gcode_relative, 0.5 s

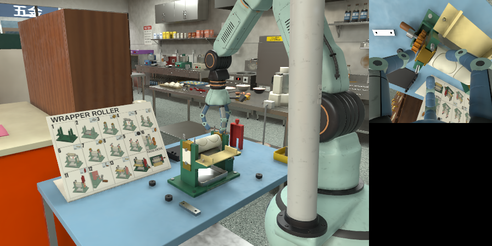R 411 -71 199, -1 -3 -100, -6 100 -3, 59, tips 0 -38 146, 32 19 147, -32 19 147. Base. Camera -286 672 501, 74 -61 -27, -64 -77 0

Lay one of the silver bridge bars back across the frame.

G91 G1 X11.2 Y-20.9 Z73.2 A0.3 B0.2 C5.8 S58.5
